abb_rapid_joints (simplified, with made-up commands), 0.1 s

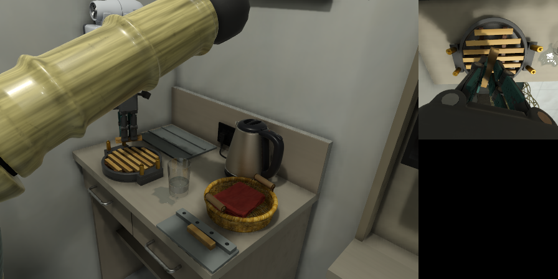R joints 113 -4 69 94 113 68 -77, 586 295 117, -1 -1 -100, -23 -97 1, 15. Torso joints 548. Base. Camera 203 -564 528, 59 69 -42, 77 -63 5
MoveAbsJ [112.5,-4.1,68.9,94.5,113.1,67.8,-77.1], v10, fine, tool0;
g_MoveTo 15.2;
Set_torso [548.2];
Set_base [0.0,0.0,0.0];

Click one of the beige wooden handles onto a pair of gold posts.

MoveAbsJ [109.5,-9.4,70.9,86.6,112.1,70.1,-88.8], v400, fine, tool0;
g_MoveTo 0.0;
Set_base [-0.1,0.0,0.0];
